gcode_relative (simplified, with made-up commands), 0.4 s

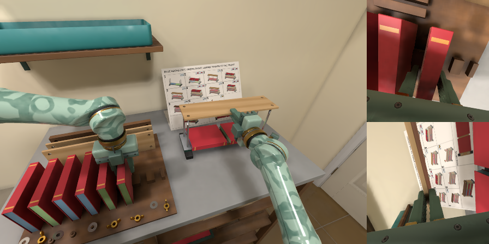R 678 -1 186, 87 50 0, 0 1 -100, 7. L 393 299 90, -1 0 -100, 57 -83 -1, 35. Base. Head 18 37. Camera 160 27 511, 76 24 -60, 31 -95 0

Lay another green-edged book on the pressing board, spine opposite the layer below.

T1 G91 G1 X0.1 Y0.3 Z-2.5 A-0.2 B-0.2 C-0.2 S0.0
T2 G91 G1 X0.5 Y0.2 Z0.3 A0.0 B0.0 C0.0 S0.0
